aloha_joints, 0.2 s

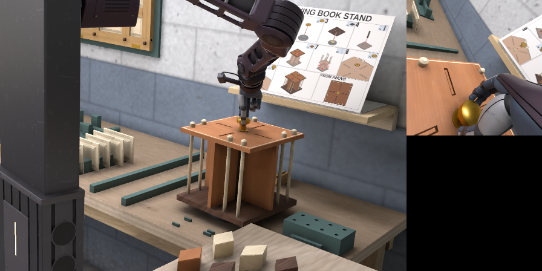R joints 64 45 -102 100 40 -31 36, 472 -97 280, 0 -1 -100, 73 68 0, 40, tips 12 13 105, 20 66 106, 5 66 105, -8 33 50, -18 33 46. Torso joints 924. Base. Camera -729 -1256 696, 65 71 -27, 75 -66 6
[1.111, 0.789, -1.782, 1.745, 0.704, -0.548, 0.631, 0.50, 0.012, 0.013, 0.105, 0.020, 0.066, 0.106, 0.005, 0.066, 0.105, -0.008, 0.033, 0.050, -0.018, 0.033, 0.046, 0.924, 0.000, 0.000, 0.000]

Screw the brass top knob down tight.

[1.228, 0.765, -1.935, 1.689, 0.939, -0.401, 0.379, 0.51, 0.013, 0.013, 0.105, 0.019, 0.066, 0.106, 0.005, 0.066, 0.105, -0.008, 0.034, 0.053, -0.018, 0.033, 0.047, 0.924, 0.000, 0.000, 0.000]
